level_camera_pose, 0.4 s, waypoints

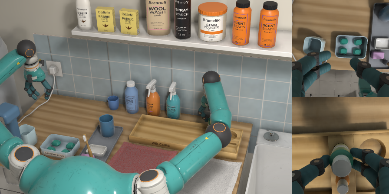R 235 1162 1619, 7 98 18, 95 -1 -32, 31, tips 0 -24 145, 12 24 146, -12 24 147. L -482 984 1591, 4 99 14, 95 0 -31, 31, tips 0 25 145, 12 -23 146, -12 -24 147. Base. Camera 1258, -3 54 84, 100 5 0
R559791655507598518595499468031t500500500i500500500m500500500 L380746648504599514595500469031t500500500i500500500m500500500 B500500500

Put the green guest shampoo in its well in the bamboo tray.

R559795655507598518595499468016t500508498i500494498m500493499 L380746648504599514595500469032t500501500
